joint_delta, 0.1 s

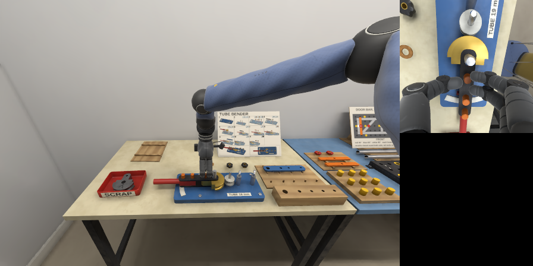R joints 118 5 -113 99 -66 28 -13, 686 143 98, -6 -2 -100, -96 -28 6, 13, tips 0 -19 159, 15 16 160, -15 17 160. Torso joints 589. Base. Camera 146 22 585, 86 23 -45, 26 -97 0

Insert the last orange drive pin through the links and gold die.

R520501507492489524491529t500484500i500517500m500517500 T498 B500500500
